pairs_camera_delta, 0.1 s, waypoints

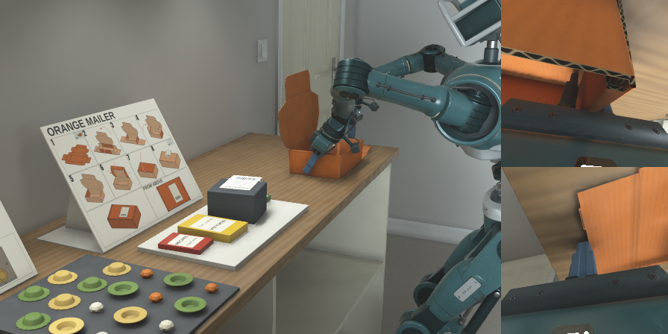R 362 -92 2285, -1 97 23, -42 20 -88, 0. L 179 4 1940, -45 78 44, -43 25 -87, 22. Base. Camera 548, 0 -96 -27

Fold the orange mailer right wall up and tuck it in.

R: position x=-8 y=-15 z=-18 rotation rx=-16.3 ry=-2.0 rz=+7.7 | L: position x=-2 y=+12 z=+2 rotation rx=-0.3 ry=-1.0 rz=+1.2 | base forward=+0 left=+0 turn_left=+0.0
